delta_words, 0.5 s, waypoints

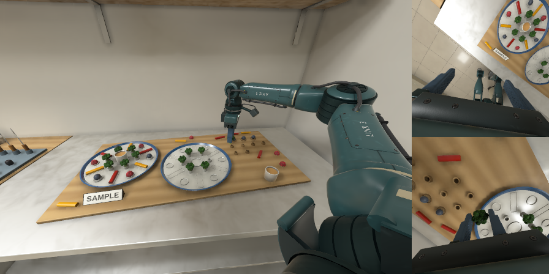R 111 314 527, 1 100 0, -31 0 -95, 36. L -443 60 195, 0 100 0, 85 0 53, 110. Base. Head -32 31. Camera 428, 0 51 86, 100 0 0

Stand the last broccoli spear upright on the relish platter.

R left 94 down 11 near 49 tipaway 0 close 1 L right 0 B500500500
